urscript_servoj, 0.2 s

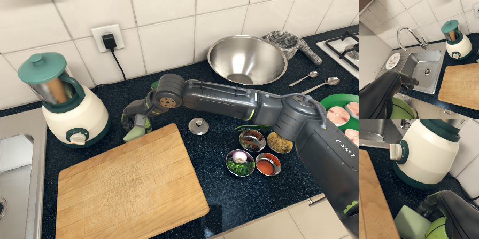R joints 49 59 -45 85 66 -58 23, 573 -373 23, 0 19 -98, 100 -4 -1, 49, tips 15 16 124, 21 80 126, 4 80 125, -13 78 122, -28 79 109. L joints 146 8 -88 88 108 -95 81, 356 -59 428, 0 0 -100, -100 0 0, 96, tips 15 12 123, 21 -106 124, 4 -106 125, -13 -107 122, -28 -104 102. Torso joints 399. Camera 289 -130 573, 28 -51 -82, -89 -45 -3
servoj([0.8513, 1.0298, -0.7875, 1.4758, 1.1549, -1.0066, 0.4019]) # right
rq_move(125) # right
set_thumb([0.015, 0.016, 0.124]) # right
set_index([0.021, 0.080, 0.126]) # right
set_middle([0.004, 0.080, 0.125]) # right
set_ring([-0.013, 0.078, 0.122]) # right
set_little([-0.028, 0.079, 0.109]) # right
servoj([2.5442, 0.1399, -1.5384, 1.5345, 1.8928, -1.6578, 1.4150]) # left
rq_move(0) # left
set_thumb([0.015, 0.012, 0.123]) # left
set_index([0.021, -0.106, 0.124]) # left
set_middle([0.004, -0.106, 0.125]) # left
set_ring([-0.013, -0.107, 0.122]) # left
set_little([-0.028, -0.104, 0.102]) # left
set_torso([0.399])

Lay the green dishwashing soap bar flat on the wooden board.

rq_move(169) # right
set_thumb([0.015, 0.033, 0.121]) # right
set_index([0.021, 0.069, 0.125]) # right
set_middle([0.004, 0.074, 0.125]) # right
set_ring([-0.012, 0.074, 0.121]) # right
set_little([-0.028, 0.076, 0.109]) # right
